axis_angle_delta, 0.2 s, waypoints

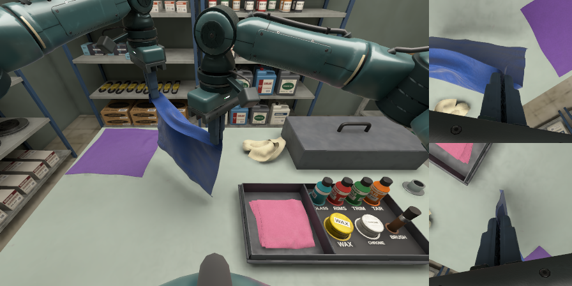R 441 -4 289, 1 0 -100, -74 67 0, 3. L 587 166 328, 1 1 -100, 79 61 1, 3. Base. Head 0 40. Camera 114 0 546, 77 0 -64, 0 -100 0

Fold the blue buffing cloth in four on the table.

right position: 2.2 -0.9 0.4; rotation: 0.00 -0.07 1.00 7.0; gripper: 0.3
left position: 0.1 0.7 0.3; rotation: 0.00 0.00 1.00 7.0; gripper: 0.3
head: 0.0 0.1
